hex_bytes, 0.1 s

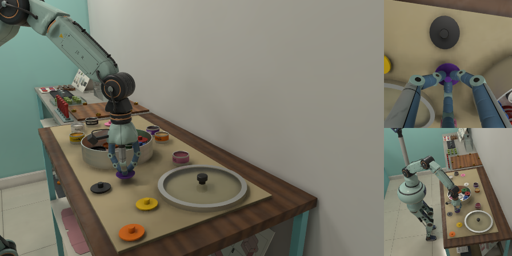R -199 394 831, 1 100 0, -15 0 99, 10, tips 0 -13 146, 11 6 146, -11 7 146. Base. Camera 444, 0 30 95, 100 -1 0

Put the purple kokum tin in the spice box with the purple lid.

7E489B73B80D8137FFFFF800800800800800800800800800800800800
